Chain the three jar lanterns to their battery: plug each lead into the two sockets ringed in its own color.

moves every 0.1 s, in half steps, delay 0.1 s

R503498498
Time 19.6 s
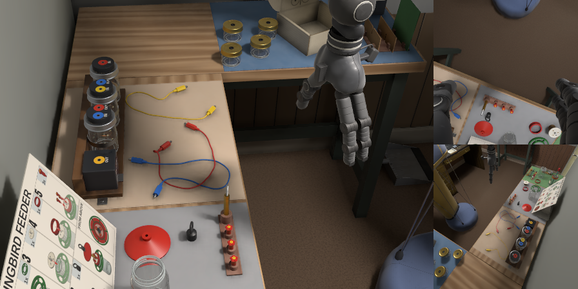C542 R565672451500600500545500411152t500408677i515590678m485590678e550548552

hold
hold
R503496501
hold
hold
R503498498
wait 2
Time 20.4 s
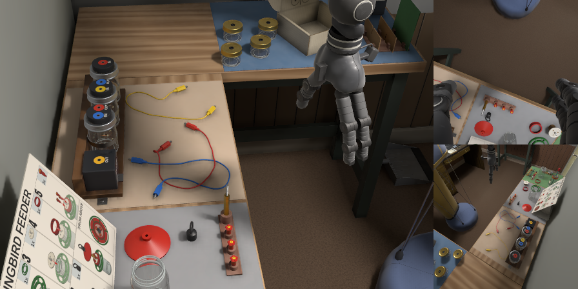C542 R565672451500600500545500411152t500408677i515590678m485590678e550548552

R503496501t500501500i500499500m500499500
R498494508500506500500t500509500i500491500m500491500
R492490517500514500500t500512500i500488500m500488500
R481486533500526500500t500511499i500489499m500489499
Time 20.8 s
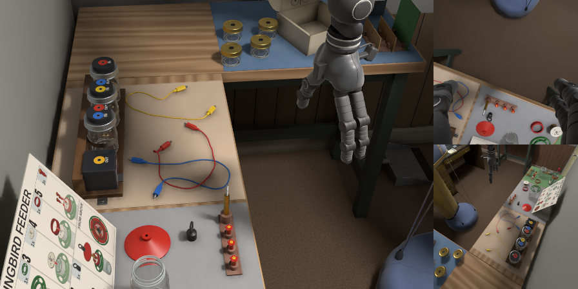C542 R564672452501600500542500409148t500414677i515584679m485584679e550548553

R471484547500536500500t500508499i500490499m500490499e506480551
R461486562500546500500t500507500i500489500m500489500e511470559
R456488573501552502500t500506500i500488500m500488500e510484572
R452496578501556502500t500506500i500488500m500488500e505508582
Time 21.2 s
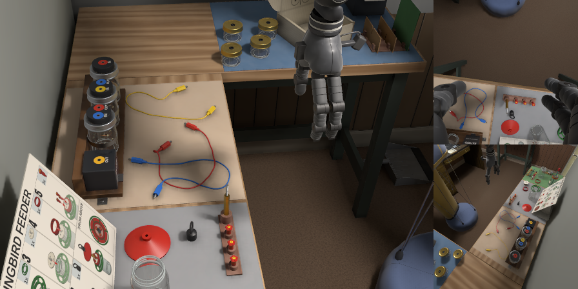C542 R557669464500600500514500401122t500425677i515570678m485570678e551544563

R450500579500556500500t500507500i500488500m500488500e505518582
R450504579500556500500t500508500i500488500m500488500e505522579
R450508579500554500500t500508500i500488500m500488500e508526576
R450512579501554502500t500509500i500488498m500488498e508528573
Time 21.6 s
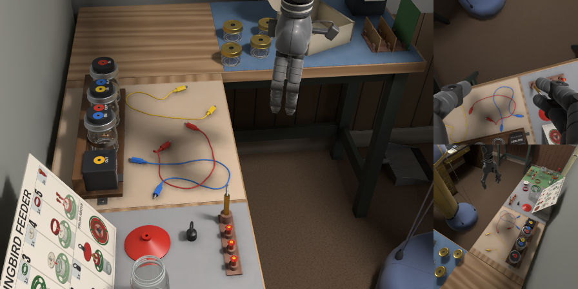C542 R545670481500600499473500404099t500434677i515555678m485555678e553547581

R452514578503556501500t500509500i500488493m500488493e509530570
R453516575501556502500t500510500i500488488m500488488e510530565
R453520575500556500500t500510500i500487485m500487485e512532564
R451524576500556500500t500510498i500489489m500489489e512532561
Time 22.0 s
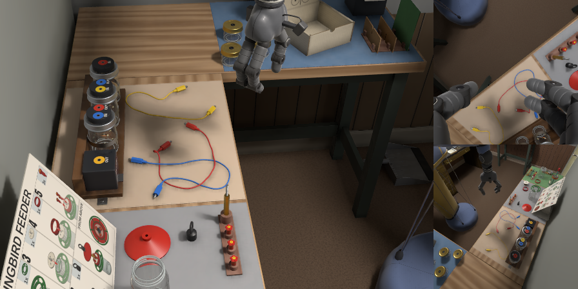C542 R534674497500600500437500423071t500445677i515539669m485539669e555552596

R453528575501556502500t500512491i500490494m500490494e512534556
R454532574501554502500t500512486i500491498m500491498e513536554
R455534571501554502500t500511484i500494499m500494499e513536551
R457538570501556502500t500510490i500495500m500495500e513536546
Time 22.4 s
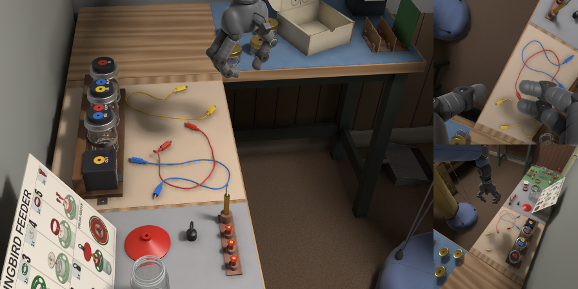C542 R524681513500600500411500454043t500461666i515527660m485527660e558559609

R457544567501556502500t500508495i500497500m500497500e511548543
R458550564500556500500t500507499
R461556562500556500500t500506500
R464560559501554502500t500506500
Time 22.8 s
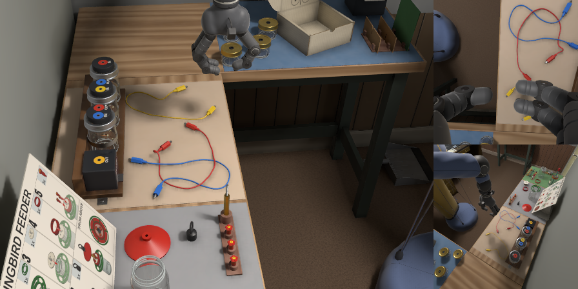C542 R514691528501600500400501495030t500471658i515523660m485523660e561567618

R468564551501550502500i500498499m500498499
R473564543499540503500i500499500m500499500
R479566537499532503500t500502499i500497499m500497499
R483568530501522502500t500501500i500501500m500501500
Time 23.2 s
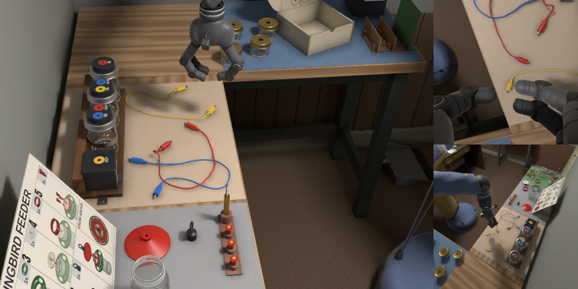C542 R507706539501600500404501528024t500476658i515522660m485522660e562576622

R486572523501512502500
R491568515499506503500
R495558510
R499542506
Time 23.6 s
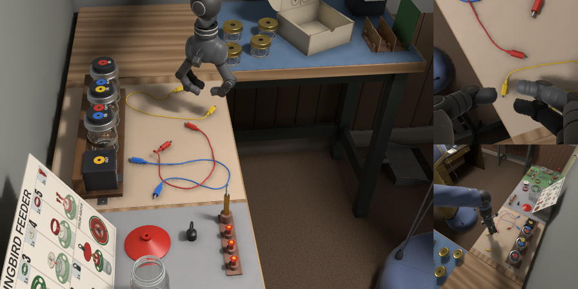C542 R504721544501600500407500537024t500476658i515523660m485523660e561585622

R501528502
R503512501
hold
hold
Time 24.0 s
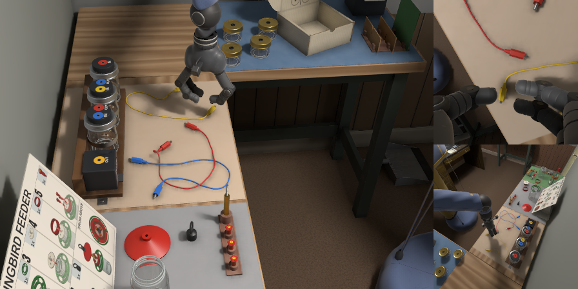C542 R503727544500600500407500537024t500476658i515523660m485523660e561589621

hold
hold
R503496498
R505494497
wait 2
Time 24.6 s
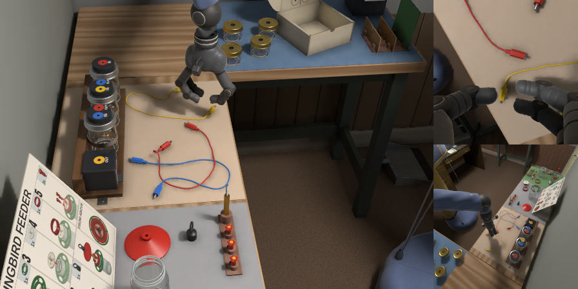C542 R503727544500600500407500537024t500476658i515523660m485523660e561589621

hold
R504504502
R505514504t500503499i500497499m500497499
R506526506t500502500i500497500m500497500
R507536507500498500500t500504499i500497499m500497499
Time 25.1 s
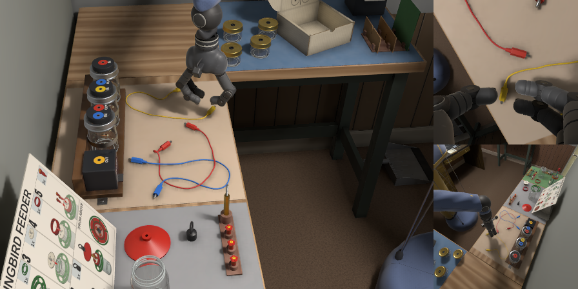C542 R504729545500600500407500537022t500478658i515522659m485522659e561589621

R507540507t500500501i500499501m500499501e503536501
R507538507t500503499i500497499m500497499e503540501
R506532506t500498501i500501501m500501501e501526497
R504524502t500499500i500501500m500501500e498516494
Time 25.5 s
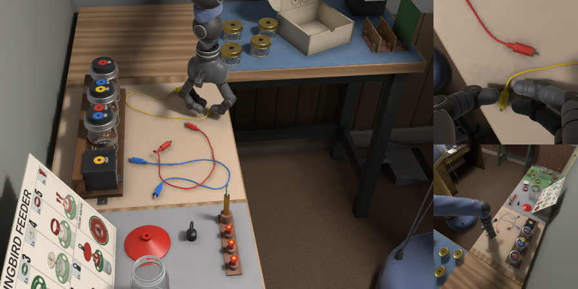C542 R505738546500600500407500536016t500480658i515519659m485519659e561595621

R503516501i500501501m500501501e498516494
R502510499e498512494
hold
hold
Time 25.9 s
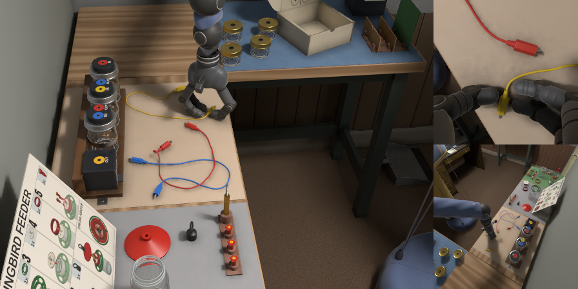C542 R505742546500600500407500536019t500479658i515520660m485520660e561598621

hold
R504496500t500504501i500496500m500496500
Rt500505501i500495500m500495500
Ri500495500m500495500
Rt500504500i500495500m500495500
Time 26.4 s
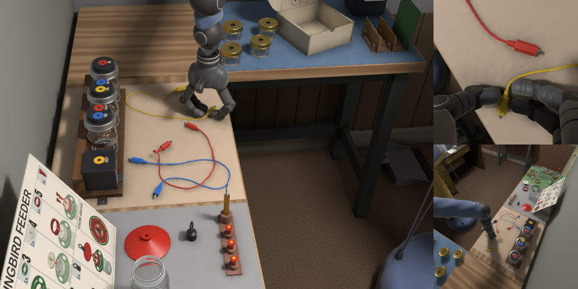C542 R505742547500600500407500536012t500482659i515517660m485517660e561598621

Rt500503500i500495500m500495500
Rt500504500i500495500m500495500
Rt500499500i500494500m500500499
R503498501i500494499m500500499
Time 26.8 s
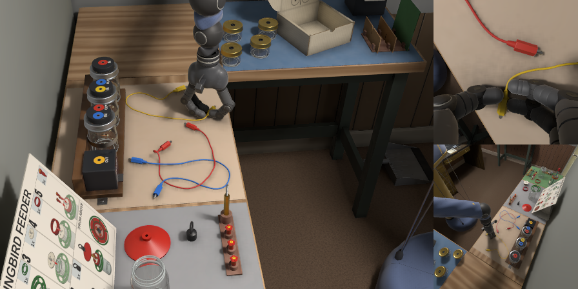C542 R505742547500600500407500536004t500485659i515512661m485513661e561598621

Rt500498499i500494499
Ri500494499
R503498498t500501499i500500499
R503500498t500504499i500499499m500498499
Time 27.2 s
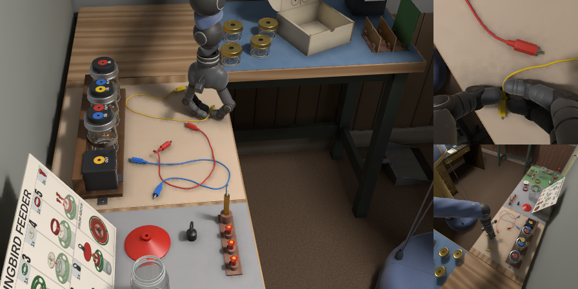C542 R505742547500600500407500536004t500483659i515505660m485513660e561598621

hold
Rt500504499
Rm500497499
Ri500498499
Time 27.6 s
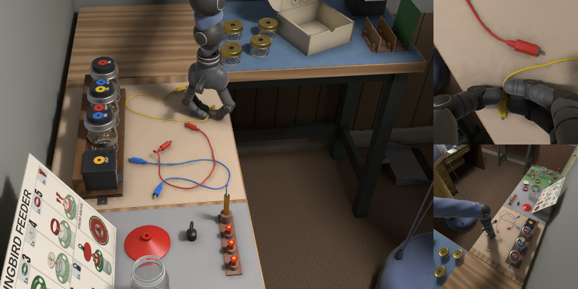C542 R505742547500600500407500536002t500485658i515506660m485513660e561598621

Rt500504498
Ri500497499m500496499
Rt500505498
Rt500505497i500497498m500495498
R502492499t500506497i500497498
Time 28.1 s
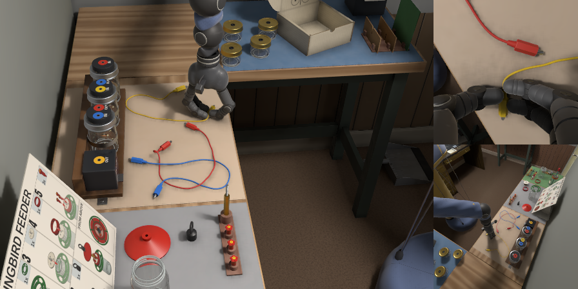C542 R505742547500600500407500536001t500485658i515505660m485513660e561598621

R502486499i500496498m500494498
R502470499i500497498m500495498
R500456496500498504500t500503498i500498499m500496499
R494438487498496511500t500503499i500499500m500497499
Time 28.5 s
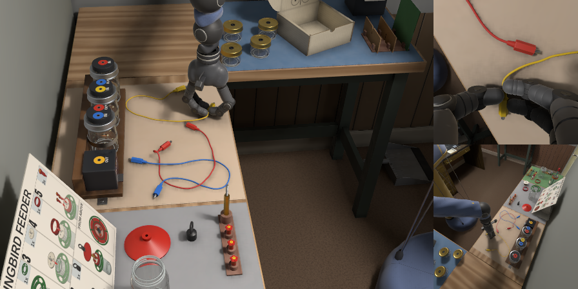C542 R505739547500600500407500536000t500487658i515505659m485512660e561597621

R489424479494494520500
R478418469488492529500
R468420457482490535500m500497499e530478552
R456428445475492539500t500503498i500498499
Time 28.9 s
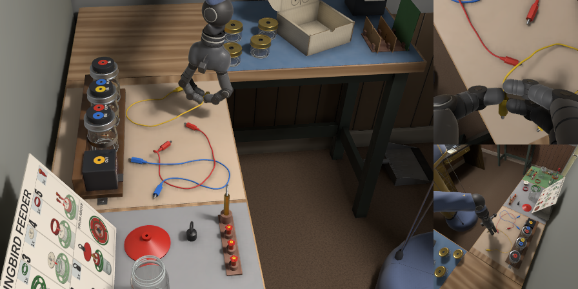C542 R500723541483598493406486532000t500486659i515505660m485512660e566592630

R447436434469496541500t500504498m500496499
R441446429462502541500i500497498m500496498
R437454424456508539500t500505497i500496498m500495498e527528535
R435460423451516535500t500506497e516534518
